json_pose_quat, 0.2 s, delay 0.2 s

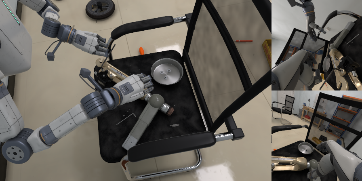R 451 -208 642, 16 39 -91, 92 27 28, 88, tips 15 -5 124, 21 99 125, 4 99 125, -12 99 122, -28 99 105. L 369 -24 631, 59 11 -80, -59 73 -34, 10, tips 18 -29 106, 18 -65 108, 6 -43 74, -10 -40 66, -21 -39 59. Camera 426 -604 1312, 4 49 -87, 98 -20 -7
{"right": {"position": [0.451, -0.208, 0.642], "rotation": [0.049, -0.566, -0.796, -0.208], "gripper": 0.088, "thumb": [0.015, -0.005, 0.124], "index": [0.021, 0.099, 0.125], "middle": [0.004, 0.099, 0.125], "ring": [-0.012, 0.099, 0.122], "little": [-0.028, 0.099, 0.105]}, "left": {"position": [0.369, -0.024, 0.631], "rotation": [0.313, -0.360, 0.876, -0.064], "gripper": 0.010, "thumb": [0.018, -0.029, 0.106], "index": [0.018, -0.065, 0.108], "middle": [0.006, -0.043, 0.074], "ring": [-0.010, -0.040, 0.066], "little": [-0.021, -0.039, 0.059]}}

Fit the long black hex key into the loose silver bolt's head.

{"right": {"position": [0.477, -0.174, 0.623], "rotation": [-0.014, -0.459, -0.874, -0.157], "thumb": [0.015, -0.005, 0.125], "little": [-0.028, 0.099, 0.106]}, "left": {"position": [0.371, -0.005, 0.636], "rotation": [0.195, -0.394, 0.885, -0.153], "thumb": [0.017, -0.029, 0.106], "index": [0.018, -0.065, 0.107]}}
